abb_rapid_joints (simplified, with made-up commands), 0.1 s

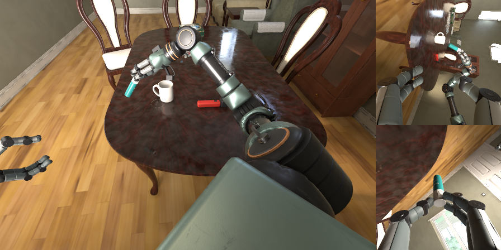R joints 32 50 94 82 -78 -83, 624 -370 257, 62 52 -58, -24 84 49, 16, tips 0 -16 145, 12 16 146, -12 18 146. L joints 38 0 81 75 -97 122, 589 11 210, 2 -96 -28, 8 -27 96, 60, tips 0 39 146, 12 -38 147, -12 -38 146. Torso joints 598. Camera 107 -61 599, 45 -51 -73, -75 -66 0
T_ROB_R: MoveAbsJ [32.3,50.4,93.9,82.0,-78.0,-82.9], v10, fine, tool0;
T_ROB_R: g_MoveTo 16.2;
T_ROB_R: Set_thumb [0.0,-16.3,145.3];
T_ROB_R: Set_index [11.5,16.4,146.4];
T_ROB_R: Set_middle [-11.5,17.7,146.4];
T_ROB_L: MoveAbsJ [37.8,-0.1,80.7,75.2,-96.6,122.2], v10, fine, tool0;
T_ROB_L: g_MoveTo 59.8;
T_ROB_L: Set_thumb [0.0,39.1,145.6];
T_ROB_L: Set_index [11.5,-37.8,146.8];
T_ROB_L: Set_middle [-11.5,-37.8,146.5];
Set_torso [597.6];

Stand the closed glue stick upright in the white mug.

T_ROB_R: MoveAbsJ [40.4,46.7,86.3,70.4,-86.9,-82.3], v500, fine, tool0;
T_ROB_R: g_MoveTo 1.7;
T_ROB_R: Set_thumb [0.0,-6.2,141.5];
T_ROB_R: Set_index [11.5,9.5,143.7];
T_ROB_R: Set_middle [-11.5,9.3,143.6];
T_ROB_L: MoveAbsJ [37.3,-0.4,86.0,67.8,-97.8,126.1], v300, fine, tool0;
T_ROB_L: Set_thumb [0.0,38.8,145.6];
T_ROB_L: Set_index [11.5,-38.1,146.8];
T_ROB_L: Set_middle [-11.5,-38.1,146.5];
